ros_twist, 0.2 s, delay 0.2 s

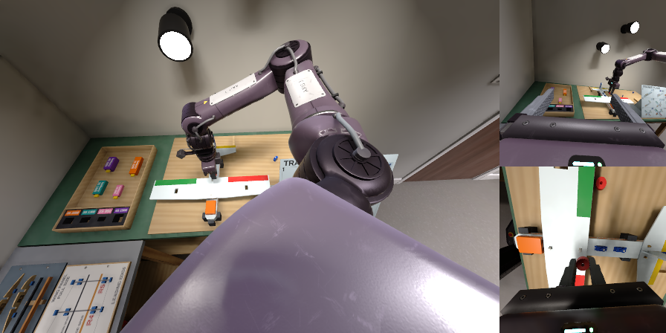R 448 -270 133, -1 -1 -100, 75 -66 0, 24. L 449 399 402, 48 -88 -7, -87 -48 11, 110. Base. Head -53 55. Camera 98 -56 728, 34 -46 -82, -80 -60 0

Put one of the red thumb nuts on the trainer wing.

right_twist: {linear: {x: 0.001, y: 0.004, z: -0.025}, angular: {x: -0.01, y: 0.02, z: 0.07}}
right_gripper: {position: 0.011}
left_twist: {linear: {x: -0.002, y: -0.002, z: 0.001}, angular: {x: 0.00, y: 0.00, z: 0.00}}
left_gripper: {position: 0.110}
cmd_vel: {linear: {x: 0.000, y: 0.000}, angular: {z: 0.00}}
head: {pan: 0.00, tilt: 0.00}
